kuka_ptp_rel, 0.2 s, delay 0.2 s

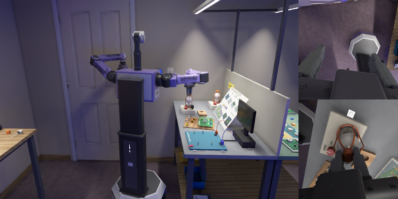R joints 112 77 65 109 61 103 130, 463 -376 181, 1 0 -100, 76 -65 1, 23. L joints 152 60 37 103 -28 -109 64, 471 349 325, 0 0 -100, 0 -100 0, 94. Torso joints 835. Base. Camera -1538 -664 731, 90 32 -29, 33 -94 -1

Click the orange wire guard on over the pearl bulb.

R: PTP_REL {A1 -0.01, A2 0.04, A3 -0.01, A4 -0.04, A5 0.01, A6 -0.02, A7 -0.07}
R: GRIP(50.0)
L: PTP_REL {A1 -0.01, A2 -0.09, A3 0.03, A4 -0.03, A5 0.05, A6 0.00, A7 0.03}
